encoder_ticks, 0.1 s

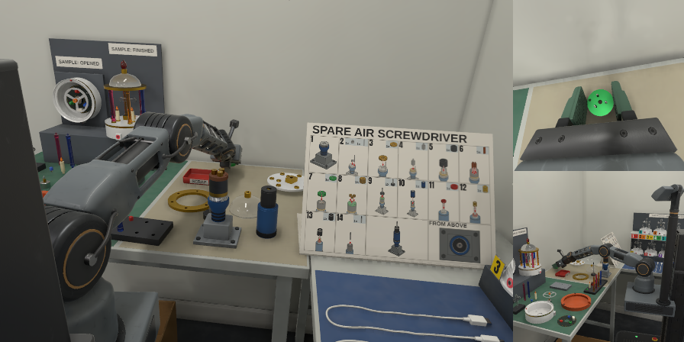R joints 18 69 45 48 10 127, 817 -213 44, 85 -13 -52, -15 -99 0, 41. Torso joints 386. Base. Camera -341 -247 447, 93 -5 -36, -4 -100 5
2248,2837,2560,2598,2167,3495,41,386,0,0,2048

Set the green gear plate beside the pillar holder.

2249,2781,2653,2829,2170,3247,25,386,0,0,2048
